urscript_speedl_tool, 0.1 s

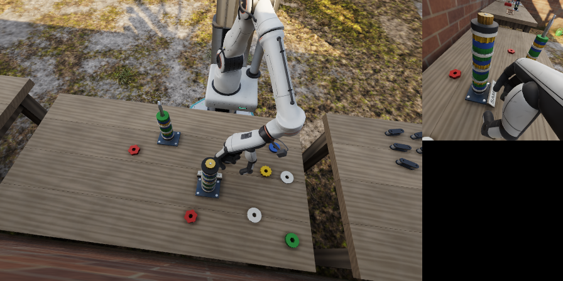R 114 746 284, -11 91 -40, -97 -1 25, 33, tips 22 28 161, 22 104 163, 9 61 105, -14 57 94, -30 56 85. Base. Camera 853, 3 87 49, 100 -4 0

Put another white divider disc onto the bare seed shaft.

speedl(in_tool([0.117, -0.167, 0.139, 0.21, -0.01, -0.46]), a=5)
rq_move(193)
set_thumb([0.000, 0.000, 0.000])
set_index([0.000, 0.000, 0.000])
set_middle([0.000, 0.000, 0.000])
set_ring([0.000, 0.000, 0.000])
set_little([0.000, 0.000, 0.000])
set_base([0.000, 0.000, 0.00])
